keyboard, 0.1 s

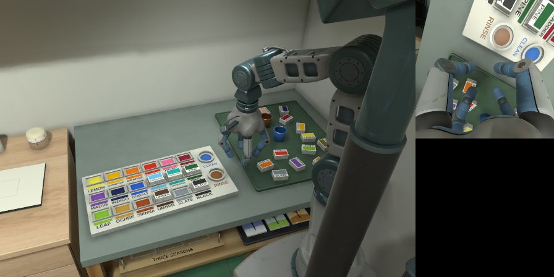R 107 690 815, 0 100 0, -6 0 100, 54, tips 0 -37 158, 37 0 158, 0 36 157, -36 0 158. Base. Camera 774, 0 62 79, 100 0 0

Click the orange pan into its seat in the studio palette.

> d19 f5 w4 e6
